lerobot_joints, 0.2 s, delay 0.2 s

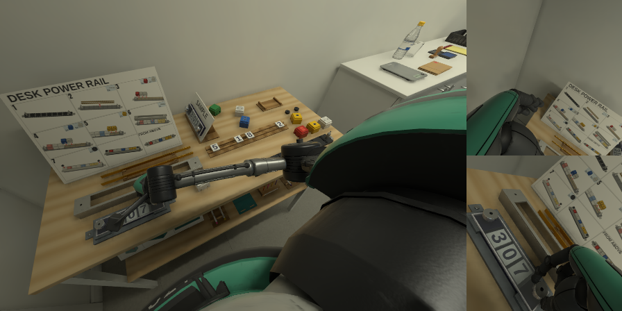R joints 40 29 -70 116 14 -79 57, 395 19 40, 1 0 -100, 95 31 1, 2, tips 1 35 125, 30 58 125, 6 45 67, -10 41 60, -22 41 54. L joints 73 112 -36 123 116 -63 81, 382 328 486, 34 -75 -57, -79 -55 25, 96, tips 15 12 123, 21 -106 124, 4 -106 125, -13 -107 122, -28 -104 102. Torso joints 336. Base. Head -34 49. Camera 83 -44 537, 51 -37 -78, -57 -82 2
{"right_j1.pos": 40.0, "right_j2.pos": 29.0, "right_j3.pos": -70.4, "right_j4.pos": 116.0, "right_j5.pos": 14.2, "right_j6.pos": -78.6, "right_j7.pos": 57.3, "right_grip.pos": 2, "right_thumb_x.pos": 0.9, "right_thumb_y.pos": 34.8, "right_thumb_z.pos": 124.6, "right_index_x.pos": 29.9, "right_index_y.pos": 58.1, "right_index_z.pos": 125.3, "right_middle_x.pos": 6.5, "right_middle_y.pos": 44.8, "right_middle_z.pos": 67.1, "right_ring_x.pos": -10.2, "right_ring_y.pos": 41.4, "right_ring_z.pos": 59.9, "right_little_x.pos": -21.9, "right_little_y.pos": 40.8, "right_little_z.pos": 54.1, "left_j1.pos": 73.4, "left_j2.pos": 111.8, "left_j3.pos": -36.4, "left_j4.pos": 122.7, "left_j5.pos": 116.4, "left_j6.pos": -62.5, "left_j7.pos": 80.8, "left_grip.pos": 100, "left_thumb_x.pos": 15.0, "left_thumb_y.pos": 12.0, "left_thumb_z.pos": 123.1, "left_index_x.pos": 21.1, "left_index_y.pos": -105.6, "left_index_z.pos": 124.2, "left_middle_x.pos": 4.0, "left_middle_y.pos": -106.2, "left_middle_z.pos": 125.3, "left_ring_x.pos": -12.6, "left_ring_y.pos": -106.9, "left_ring_z.pos": 121.5, "left_little_x.pos": -28.1, "left_little_y.pos": -104.4, "left_little_z.pos": 102.2, "t1.pos": 335.8, "forward.pos": 0.0, "left.pos": 0.0, "turn_left.pos": 0.0, "pan.pos": -34.5, "tilt.pos": 48.9}

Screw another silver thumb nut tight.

{"right_j1.pos": 40.0, "right_j2.pos": 29.0, "right_j3.pos": -70.3, "right_j4.pos": 116.1, "right_j5.pos": 14.2, "right_j6.pos": -78.7, "right_j7.pos": 57.5, "right_grip.pos": 0, "right_thumb_x.pos": 12.0, "right_thumb_y.pos": 42.2, "right_thumb_z.pos": 123.4, "right_index_x.pos": 22.6, "right_index_y.pos": 48.7, "right_index_z.pos": 122.4, "right_middle_x.pos": 6.5, "right_middle_y.pos": 44.8, "right_middle_z.pos": 68.2, "right_ring_x.pos": -10.2, "right_ring_y.pos": 41.4, "right_ring_z.pos": 60.0, "right_little_x.pos": -21.3, "right_little_y.pos": 40.8, "right_little_z.pos": 54.7, "left_j1.pos": 73.4, "left_j2.pos": 111.8, "left_j3.pos": -36.4, "left_j4.pos": 122.7, "left_j5.pos": 116.4, "left_j6.pos": -62.5, "left_j7.pos": 80.8, "left_grip.pos": 100, "left_thumb_x.pos": 15.0, "left_thumb_y.pos": 12.0, "left_thumb_z.pos": 123.1, "left_index_x.pos": 21.1, "left_index_y.pos": -105.6, "left_index_z.pos": 124.2, "left_middle_x.pos": 4.0, "left_middle_y.pos": -106.2, "left_middle_z.pos": 125.3, "left_ring_x.pos": -12.6, "left_ring_y.pos": -106.9, "left_ring_z.pos": 121.5, "left_little_x.pos": -28.1, "left_little_y.pos": -104.4, "left_little_z.pos": 102.2, "t1.pos": 335.8, "forward.pos": 0.0, "left.pos": 0.2, "turn_left.pos": 0.0, "pan.pos": -34.4, "tilt.pos": 48.9}
